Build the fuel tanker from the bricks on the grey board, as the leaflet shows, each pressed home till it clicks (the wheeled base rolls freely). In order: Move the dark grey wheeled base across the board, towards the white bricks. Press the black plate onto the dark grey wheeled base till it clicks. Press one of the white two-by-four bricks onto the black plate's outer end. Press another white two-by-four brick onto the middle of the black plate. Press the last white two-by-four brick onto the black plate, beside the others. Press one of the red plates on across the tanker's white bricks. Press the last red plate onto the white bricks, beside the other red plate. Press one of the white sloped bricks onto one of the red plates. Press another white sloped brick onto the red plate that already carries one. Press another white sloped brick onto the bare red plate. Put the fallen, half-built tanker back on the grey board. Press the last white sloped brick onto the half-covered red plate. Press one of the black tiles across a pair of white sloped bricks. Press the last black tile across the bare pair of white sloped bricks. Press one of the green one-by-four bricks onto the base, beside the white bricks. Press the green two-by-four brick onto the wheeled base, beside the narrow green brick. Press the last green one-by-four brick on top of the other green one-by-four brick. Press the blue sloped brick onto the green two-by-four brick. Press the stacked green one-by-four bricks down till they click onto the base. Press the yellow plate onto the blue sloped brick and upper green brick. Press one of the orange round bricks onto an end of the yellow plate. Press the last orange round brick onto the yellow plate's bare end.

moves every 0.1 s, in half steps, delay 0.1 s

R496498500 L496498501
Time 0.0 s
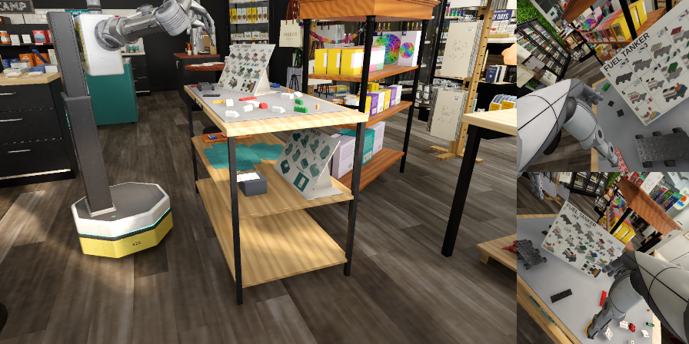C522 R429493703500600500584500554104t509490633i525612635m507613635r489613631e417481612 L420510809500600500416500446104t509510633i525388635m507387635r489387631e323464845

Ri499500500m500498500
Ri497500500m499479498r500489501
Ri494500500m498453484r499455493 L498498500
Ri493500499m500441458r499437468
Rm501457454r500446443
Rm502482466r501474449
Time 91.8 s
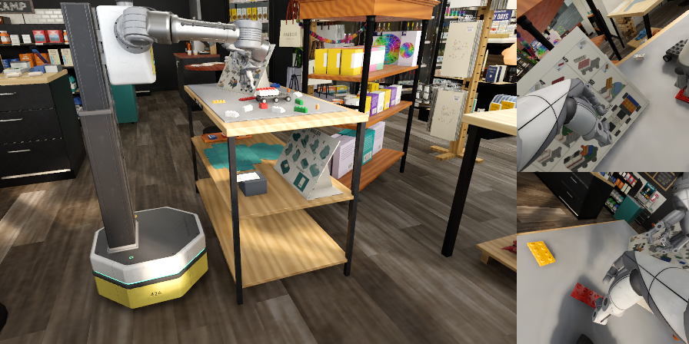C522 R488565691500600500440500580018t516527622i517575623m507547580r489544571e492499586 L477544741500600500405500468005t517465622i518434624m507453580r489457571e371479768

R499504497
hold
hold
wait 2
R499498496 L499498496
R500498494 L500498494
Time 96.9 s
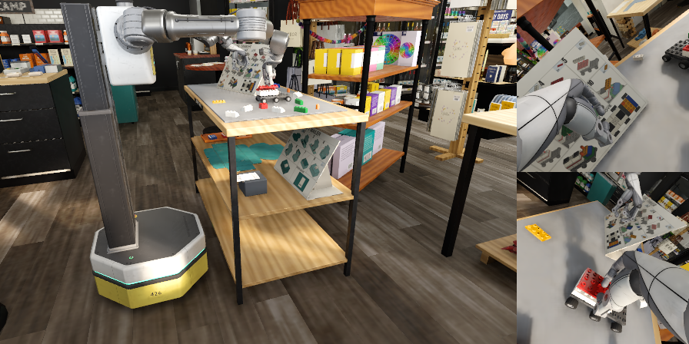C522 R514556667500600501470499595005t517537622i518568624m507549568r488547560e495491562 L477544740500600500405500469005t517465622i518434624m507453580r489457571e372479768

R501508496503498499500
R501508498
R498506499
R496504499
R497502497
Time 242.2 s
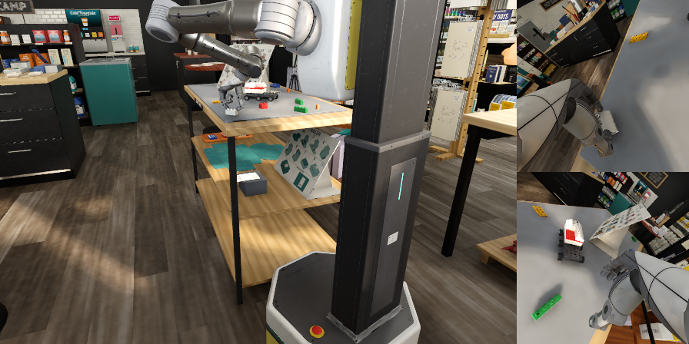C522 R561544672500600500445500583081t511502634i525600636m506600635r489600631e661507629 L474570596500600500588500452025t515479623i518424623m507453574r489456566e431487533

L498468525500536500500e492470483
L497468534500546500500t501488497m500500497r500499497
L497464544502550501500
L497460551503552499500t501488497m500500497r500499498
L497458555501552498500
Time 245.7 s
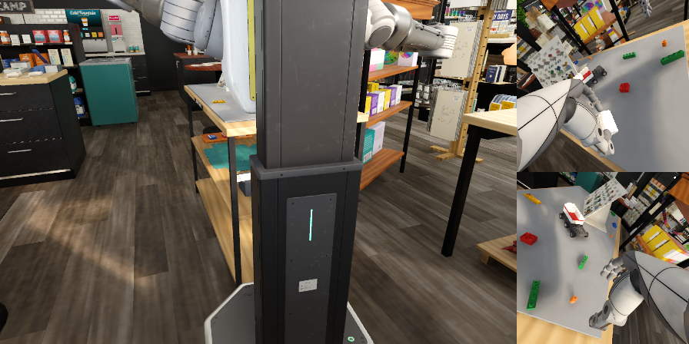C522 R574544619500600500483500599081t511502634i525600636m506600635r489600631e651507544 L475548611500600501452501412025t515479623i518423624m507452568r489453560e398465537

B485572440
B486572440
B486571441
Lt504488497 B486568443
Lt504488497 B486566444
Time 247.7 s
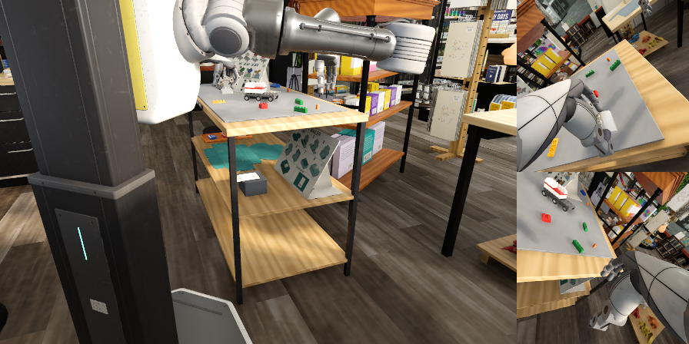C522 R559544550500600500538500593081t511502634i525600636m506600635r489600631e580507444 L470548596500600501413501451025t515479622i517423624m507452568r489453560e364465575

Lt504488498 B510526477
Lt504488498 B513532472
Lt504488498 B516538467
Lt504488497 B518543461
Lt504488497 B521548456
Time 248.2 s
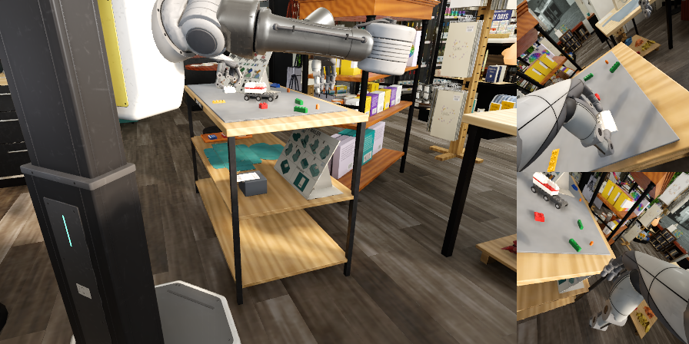C522 R556544549500600500547500588081t511502634i525600636m506600635r489600631e569507441 L472548603501600500409501460025t515479623i517423624m507452568r489453560e365465591

Lt504488497 B523552452
Lt504489498 B525556449
Lt504489498 B527560446
Lt504489498 B528563444
Lt504488498 B529564442
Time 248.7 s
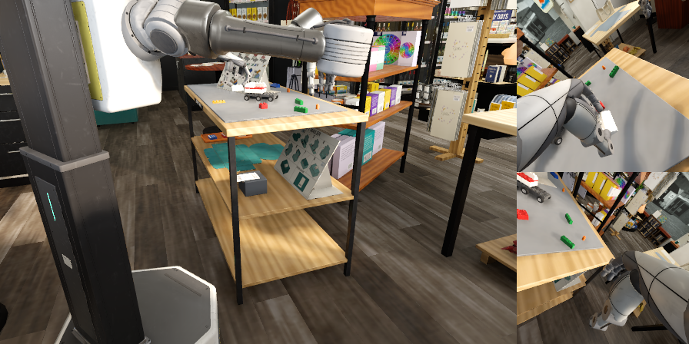C522 R553544546500600500561500579081t511502634i525600636m506600635r489600631e546507437 L480548614501600500403501475025t515479622i517423624m507452568r489453560e373465622

Lt504488498 B530565440
Lt504488498 B530566439
Lt504489497 B529566440
Lt504489497 B529565441
Lt504489497 B529564442
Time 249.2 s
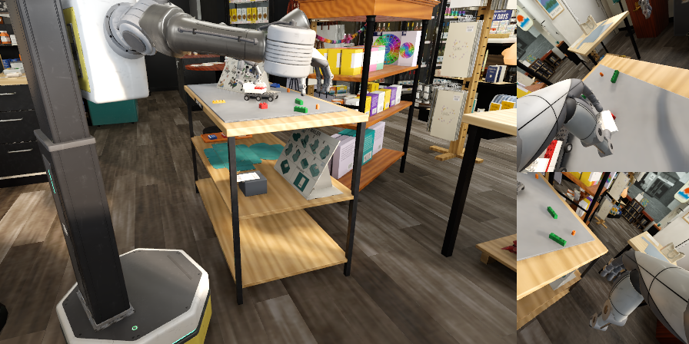C522 R547544544500600500578500562081t511502634i525600636m506600635r489600631e517507439 L493548627501600500400501500025t515479623i517423624m507452568r489453560e389465657

Lt504489498 B528562444
Lt504489498 B526559447
Lt504489498 B524555450
Lt504488498 B522551454
Lt504488498 B520546458
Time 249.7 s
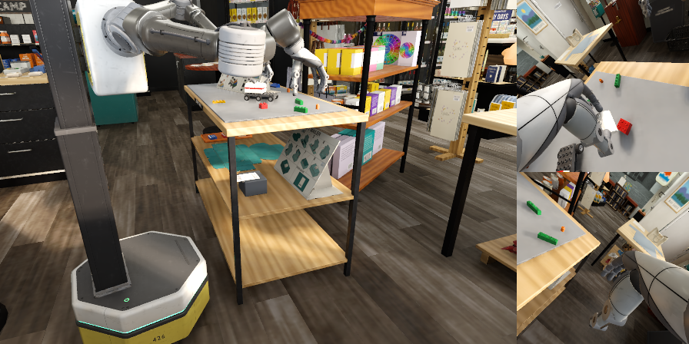C522 R542544543500600500589500545081t511502634i525600636m506600635r489600631e491507447 L506548636501600500402501520025t515479622i517423624m507452568r489453560e411465687

Lt504488498 B518541463
Lt504489498 B515536468
Lt504489498 B512530474
Lt504489498 B509523479
Lt504488498 B507516485
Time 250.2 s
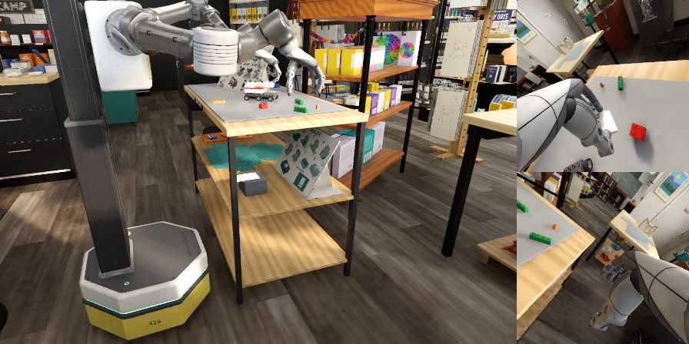C522 R539544543500600500594500534081t511502634i525600636m506600635r489600631e475507454 L514548640501600500405501532025t515479623i517423624m507452568r489453560e427465703

Lt504488497 B504509492
Lt504488497
Lt504489497
Lt504489498
Lt504489498
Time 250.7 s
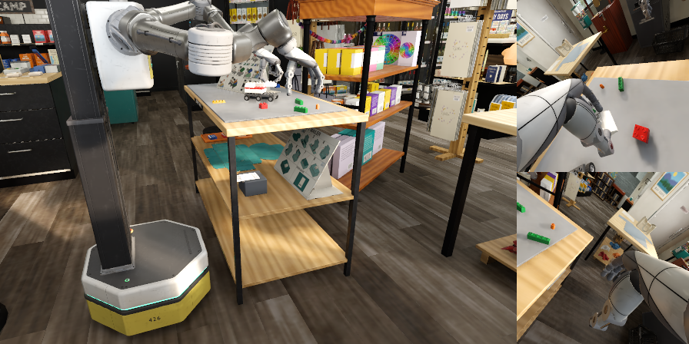C522 R539544542500600500595500532081t511502634i525600636m506600635r489600631e472507456 L516548640501600500406501534025t515479623i517423624m507452568r489453560e431465706

Lt505489498
Lt505489498
Lt505489498
Lt505489498
Lt505489498
Lt505489498
L496498505t505489498
L492498516t505489498
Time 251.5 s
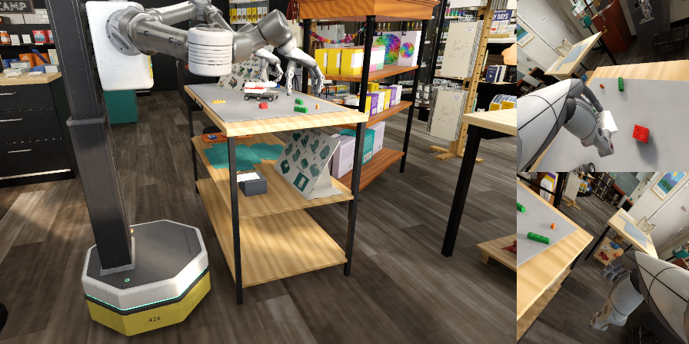C522 R539544543500600500595500532081t511502634i525600636m506600635r489600631e472507456 L516548640501600500406501534025t515479623i517423624m507452568r489453560e431465706

L490496530t505489498
L485494544t505489498
L481494555t505489497
L478494569499502502500t505489497
L474494582t505489498e457476521
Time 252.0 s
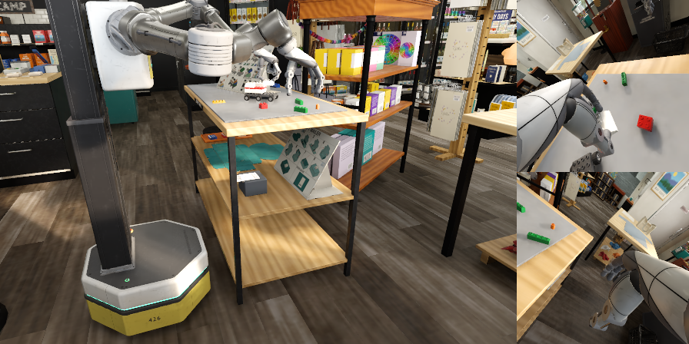C522 R539544543500600500595500532081t511502634i525600636m506600635r489600631e472507456 L513548649501600500406501534025t515479623i517423624m507452568r489453560e425464710

L473490592t505489498
L471490596t505489498
L473490590t505489498
L475494578t505489498
L480498565t505489498e475480504
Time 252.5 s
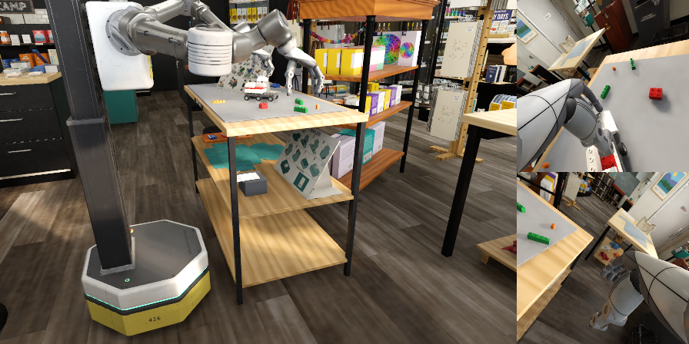C522 R539544543500600500595500532081t511502634i525600636m506600635r489600631e472507456 L507546672500600499406501534025t515479623i517423624m507452568r489453560e411458717

L483504549501502503500t505489498e487486500
L490514528t505489498
L494516511t505489498
L497510503t505489498
Lt505489498
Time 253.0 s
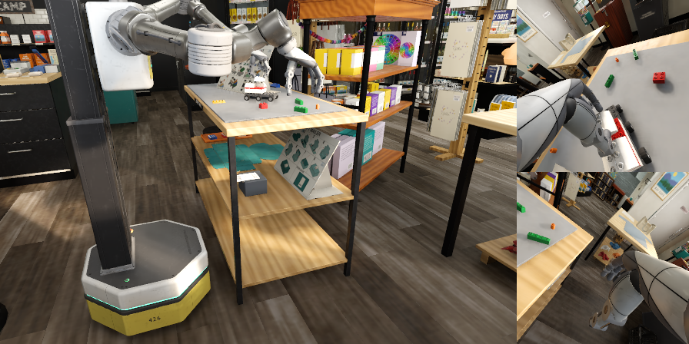C522 R539544543500600500595500532081t511502634i525600636m506600635r489600631e472507456 L504548683499600499406499535025t515479623i517423624m507452568r489453560e406456719

Lt505489498
Lt505489498
L497500497t505489498
L494504494t505489498
L492510491t505489498
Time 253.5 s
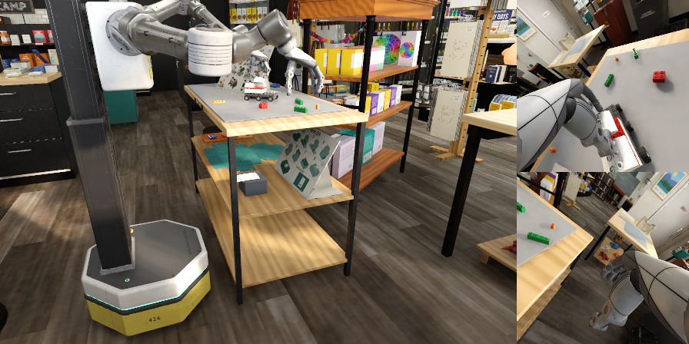C522 R539544543500600500595500532081t511502634i525600636m506600635r489600631e472507456 L504549683499600500406499535025t515479623i517423624m507452568r489453560e406457719

L495518496t505489498
L497520501t505489498
L497516503t505489498
L495510502t505489498
L496506501t505489498
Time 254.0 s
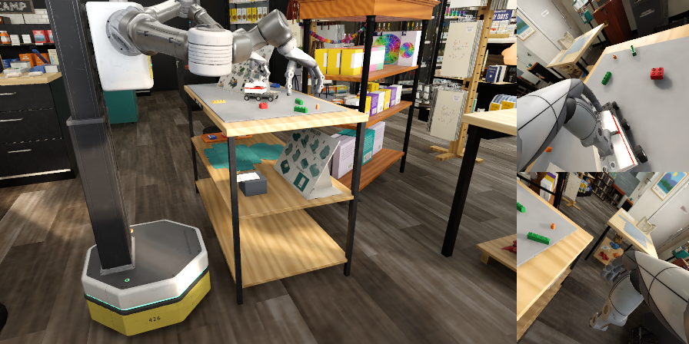C522 R539544543500600500595500532081t511502634i525600636m506600635r489600631e472507456 L503553683499600500406499535025t515479623i517423624m507452568r489453560e407460720

L497504501t505489498
L497504501t505489498
Lt505489498
L498502499t505489498
L498502499t505489498
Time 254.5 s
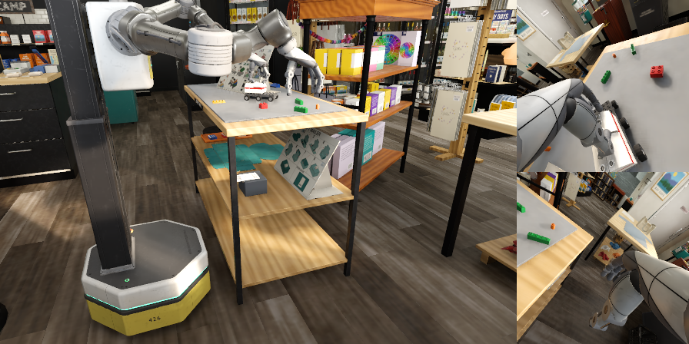C522 R539544543500600500595500532081t511502634i525600636m506600635r489600631e472507456 L503554683499600500406499535025t515479623i517423624m507452568r489453560e407461720

L496502499t505489498
L496502501t505489498
L497502501t505489498
Lt505489498
Lt505489498
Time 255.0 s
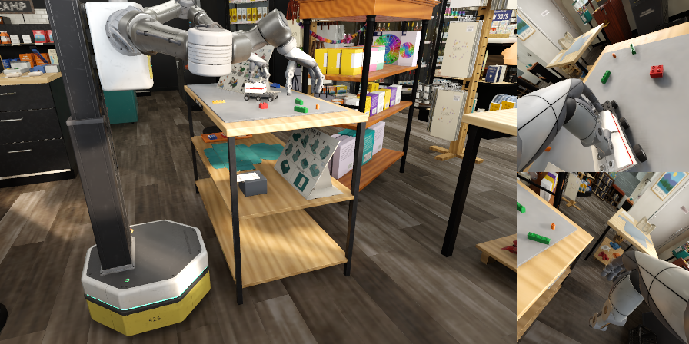C522 R539544543500600500595500532081t511502634i525600636m506600635r489600631e472507456 L503555683499600500406499535025t515479623i517423624m507452568r489453560e407462721

Lt505489498
Lt505489498
Lt505489498
Lt505489498
L497498501t505489498
L497494501t505489498
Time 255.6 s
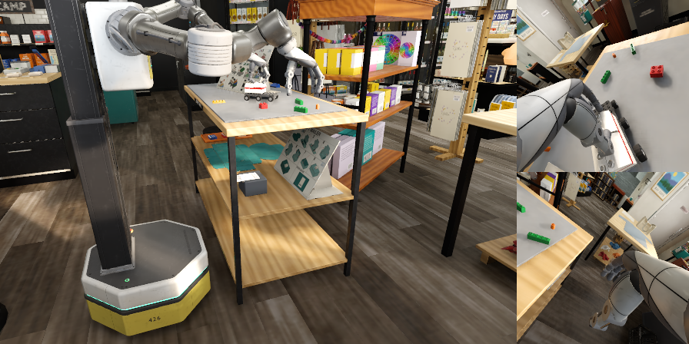C522 R539544543500600500595500532081t511502634i525600636m506600635r489600631e473507456 L503555683499600500406499535025t515479623i517423624m507452568r489453560e407462720

Lt505489498
Lt505489498
L496500499t505489498
Lt505489498
L497502501t505489498
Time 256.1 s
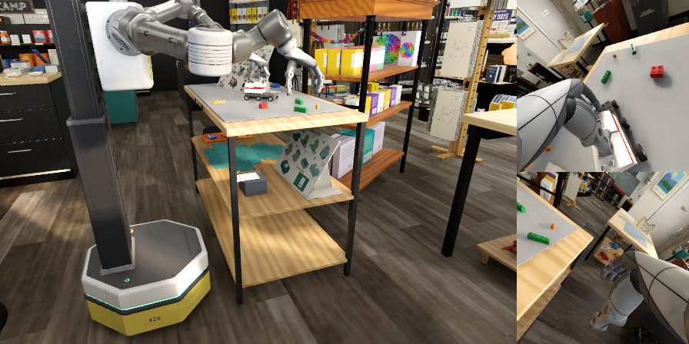C522 R539544543500600500595500532081t511502634i525600636m506600635r489600631e472507456 L503554683499600500406499535025t515479623i517423624m507452568r489453560e407461720

L497502501t505489498
L498502499t505489498
L498504499t505489498
Lt505489498
Lt505489498
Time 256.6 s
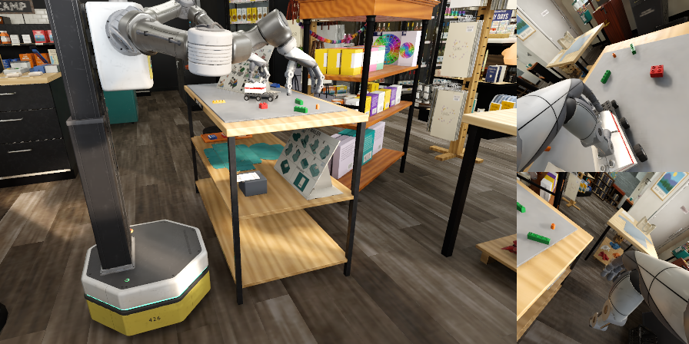C522 R539544543500600500595500532081t511502634i525600636m506600635r489600631e472507456 L503555683499600500406499535025t515479622i517423624m507452568r489453560e407462720

Lt505489498
Lt505489498
Lt505489498
L497500501t505489498
L497498501t505489498
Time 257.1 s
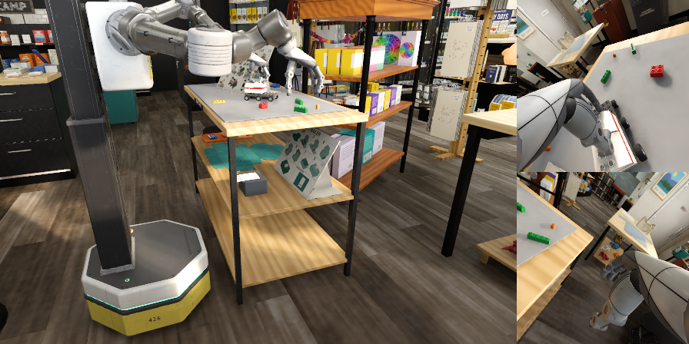C522 R539544543500600500595500532081t511502634i525600636m506600635r489600631e472507456 L503555683499600500406499535025t515479622i517423624m507452568r489453560e407462720

L497496501500502500500t505489498
Lt505489498
L496498501500500500500t505489498
Lt505489498
Lt505489498
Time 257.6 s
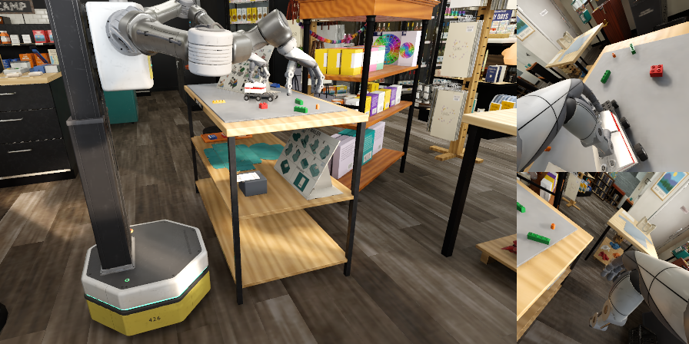C522 R539544543500600500595500532081t511502634i525600636m506600635r489600631e472507456 L503555684499600500407499536025t515479622i517423624m507452568r489453560e407461720

L498502499t505489498
L498504499t505489498
Lt505489498
Lt505489498i501512495
Lt505489498
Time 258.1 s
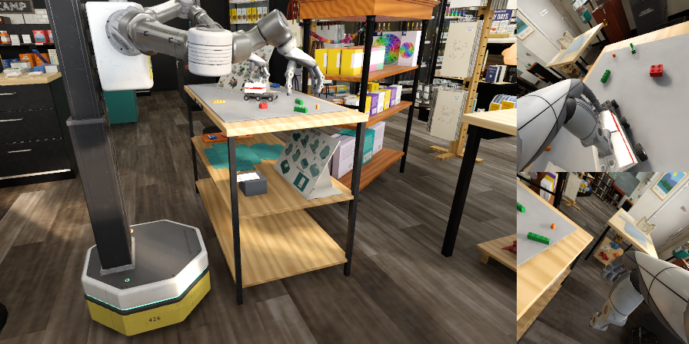C522 R539544543500600500595500532081t511502634i525600636m506600635r489600631e472507456 L503555684499600500407499536025t515479622i517423624m507452568r489453560e407461720

Lt505489498
Lt505489498
Lt505489498
L497500501t505489498
L497498501t505489498
L497496501t505489498e506492496
L496494499t505489498
L496494499t506489498
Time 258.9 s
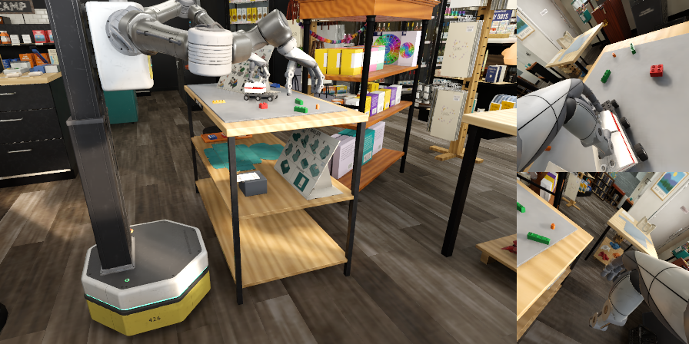C522 R539544543500600500595500532081t511502634i525600636m506600635r489600631e472507456 L503554684498600500407499536025t515479622i517423624m507452568r489453560e407460720

Lt506489498
Lt506489498
Lt506489498
Lt506489498
L498500499504500501500t506489498
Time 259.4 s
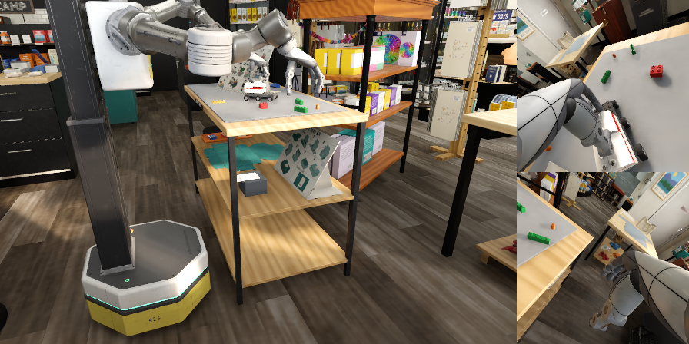C522 R539544543500600500595500532081t511502634i525600636m506600635r489600631e472507456 L502554684499600500407499536025t515479623i517423624m507452568r489453560e407460720

L499500497505500504500t506489498
L499502497t506489498
L498502499502500501500t506489498
L497502501t506489498
Lt506489498
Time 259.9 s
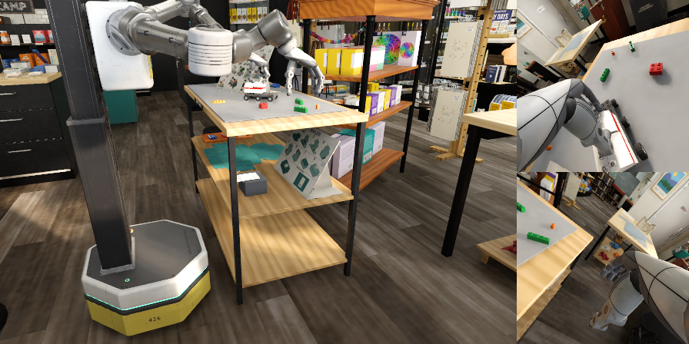C522 R539544543500600500595500532081t511502634i525600636m506600635r489600631e472507456 L503555684497600503407496535025t515479623i517423624m507452568r489453560e408459719

L498502499t506489498
Lt506489498
Lt506489498
Lt506489498
Lt506489498
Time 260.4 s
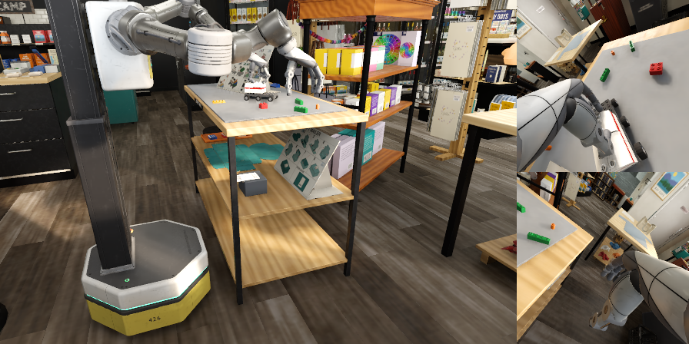C522 R539544543500600500595500532081t511502634i525600636m506600635r489600631e472507456 L503555684497600503407496535025t515479623i517423624m507452568r489453560e409460719

Lt506489498
Lt504493499i501508498
L496500501t501498500i500502500
L496498501t500501500i500499500
hold
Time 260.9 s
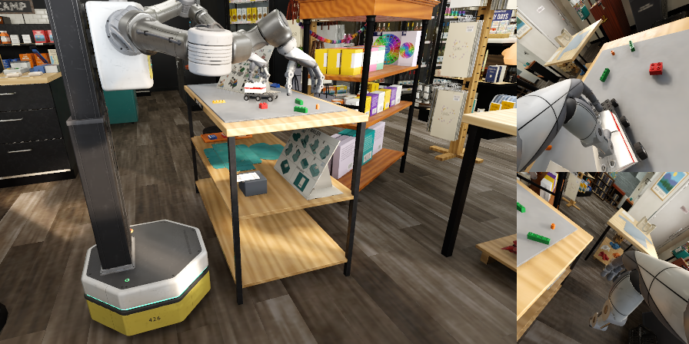C522 R539544543500600500595500532081t511502634i525600636m506600635r489600631e472507456 L503555684497600503407496535025t515479623i517423624m507452568r489453560e409460719

L498498499t500502500i500498500
Lt500502500
L498496499t499504502i499496500
Lt499503501i499496499m500501502r500501502
L498496499499500497500t500501500m500501506r500502505
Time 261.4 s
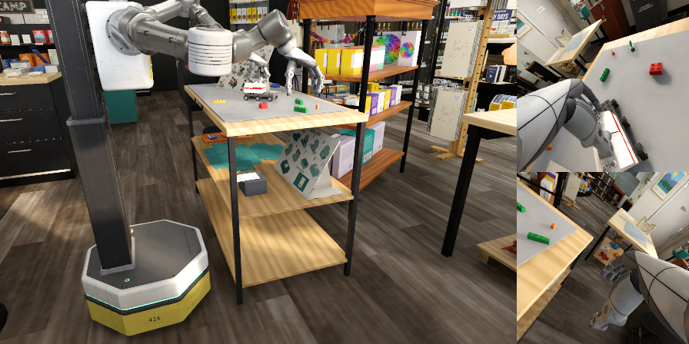C522 R539544543500600500595500532081t511502634i525600636m506600635r489600631e472507456 L503555684497600503407496536030t514482624i517420624m507452568r489453560e408460719

L496492501498500495500i500498500
L495490502496500494500t500497498i500503500m500500510r500502509
L497494503t501495499i501505500r500502507
L499498504
L499498504i501505500
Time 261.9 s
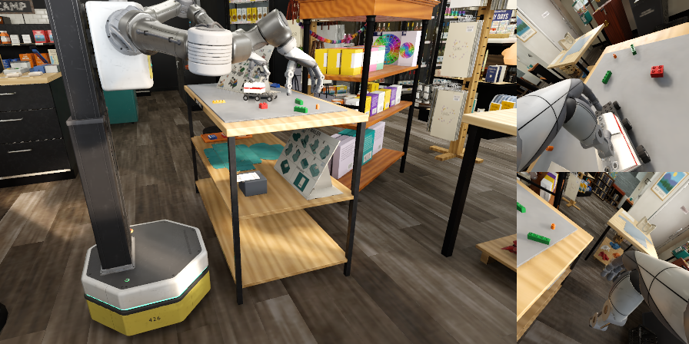C522 R539544543500600500595500532081t511502634i525600636m506600635r489600631e472507456 L502553684500600500407500536027t515480622i517420623m507453578r489456570e406460720

L499498504t500498500i500505500
hold
Lt500496500i500504500
L496500499t501495500i501504500
Li501504500
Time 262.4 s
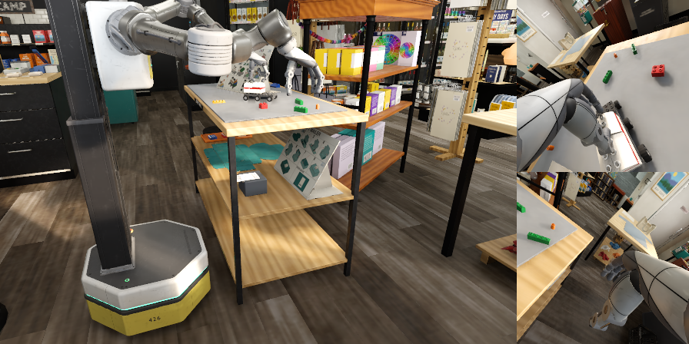C522 R539544543500600500595500532081t511502634i525600636m506600635r489600631e472507456 L503553685500600500407500536019t515475622i518428623m507453580r489457571e406460720

Lt501495500i501504500
Lt501495500i500504500
Lt501495500i500504500
Lt501495500i500504500
Lt501495500i501504500
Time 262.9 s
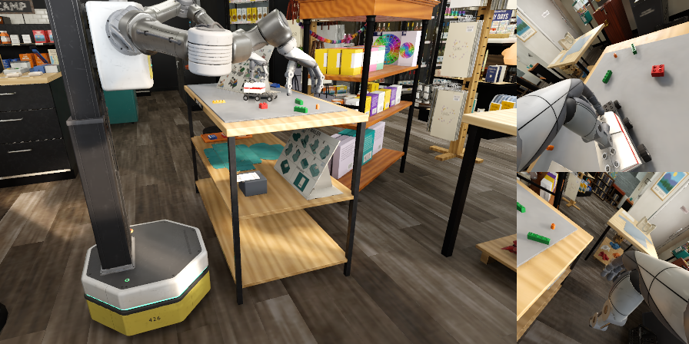C522 R539544543500600500595500532081t511502634i525600636m506600635r489600631e472507456 L503553685500600500407500536008t517468622i518434623m507453580r489457571e406460720

Lt501495500i501504500
Lt501495500i500504500
Lt501495500
Lt500498499i500502499
Lt500495498i501506497m500500498r500499498
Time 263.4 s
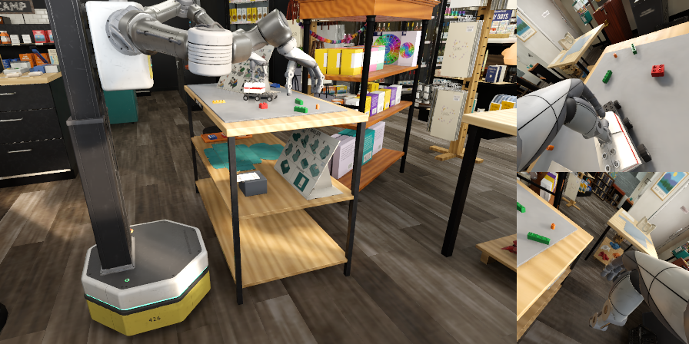C522 R539544543500600500595500532081t511502634i525600636m506600635r489600631e472507456 L503553685500600500407500536000t518461622i519439624m507453580r489457571e406460720

Lt500499500i500501500m499500500r500499500
Lt500496499i500503499m500500499r500500499
Lt500494498i501505498m500500497r500500497
Lt500501501i500498501m500500501r500501501
Lr500500502
L494502500499500497500i499497502
